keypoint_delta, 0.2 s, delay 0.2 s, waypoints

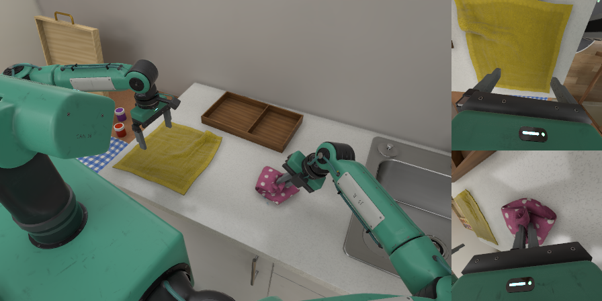R 150 717 579, -49 82 29, 70 57 -43, 6. L -240 641 722, -1 100 -1, -54 -1 -84, 110. Base. Camera 757, -2 71 71, 100 3 0

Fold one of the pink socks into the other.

R499500500489492507511510493 L499500500501501500502500499 B500500500
